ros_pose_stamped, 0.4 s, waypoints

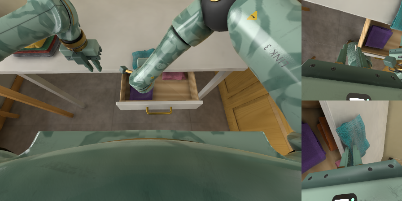R 524 31 815, 80 0 -60, 60 2 80, 9. L 437 231 907, 0 1 -100, 2 -100 -1, 24. Base. Head 0 69. Camera 144 0 1293, 36 0 -93, 0 -100 0
right_pose: {position: {x: 0.5240, y: 0.0315, z: 0.8145}, orientation: {x: 0.626, y: 0.640, z: 0.310, w: 0.320}}
right_gripper: {position: 0.0089}
left_pose: {position: {x: 0.4373, y: 0.2311, z: 0.9070}, orientation: {x: -1.000, y: -0.011, z: -0.002, w: 0.003}}
left_gripper: {position: 0.0244}
base: {forward: 0.0000, left: 0.0000, turn_left: 0.000}
head: {pan: 0.002, tilt: 1.200}

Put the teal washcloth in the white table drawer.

right_pose: {position: {x: 0.5154, y: 0.0318, z: 0.8075}, orientation: {x: 0.622, y: 0.633, z: 0.320, w: 0.331}}
right_gripper: {position: 0.0055}
left_pose: {position: {x: 0.4372, y: 0.2310, z: 0.9068}, orientation: {x: -1.000, y: -0.011, z: -0.002, w: 0.003}}
base: {forward: 0.0002, left: -0.0001, turn_left: 0.000}
